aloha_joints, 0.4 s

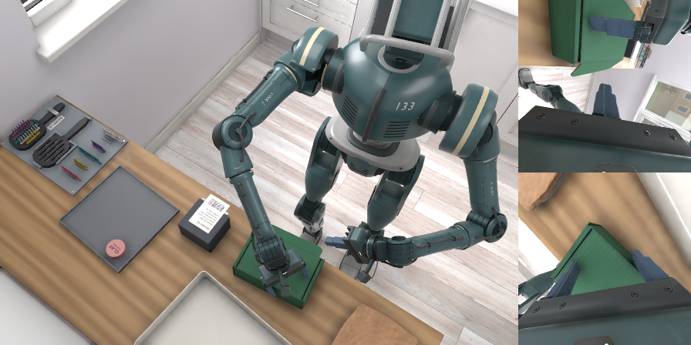R joints 88 14 -122 71 115 -48 -9, 512 -31 82, -4 28 -96, 81 -55 -19, 96. L joints 16 33 -34 114 77 -66 39, 371 26 148, 4 -82 -57, -3 -57 82, 0. Torso joints 496. Base. Camera 919 97 1380, -45 -25 -86, -48 88 0
[0.285, 0.568, -0.598, 1.987, 1.342, -1.153, 0.684, 0.00, 1.542, 0.247, -2.126, 1.239, 2.001, -0.840, -0.156, 0.87, 0.496, 0.000, 0.000, 0.000]

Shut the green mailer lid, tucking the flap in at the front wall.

[0.265, 0.608, -0.567, 1.997, 1.384, -1.156, 0.654, 0.00, 1.521, 0.262, -2.091, 1.209, 2.041, -0.887, -0.209, 0.87, 0.496, 0.000, 0.000, 0.000]
